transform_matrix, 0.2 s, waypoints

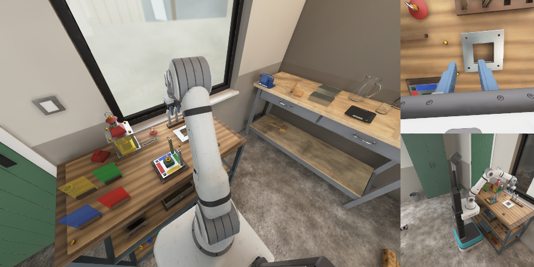R 655 -145 219, 13 2 -99, 5 -100 -1, 34. Base. Camera -8 105 707, 60 -39 -70, -55 -83 0
matrix: 0.989 0.055 0.135 0.655 0.053 -0.998 0.016 -0.145 0.135 -0.008 -0.991 0.219; gripper: 0.034
base: 0.000 0.000 0.000

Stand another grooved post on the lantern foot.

matrix: 0.988 0.055 0.142 0.711 0.054 -0.998 0.011 -0.169 0.142 -0.003 -0.990 0.219
base: 0.000 0.000 -0.001
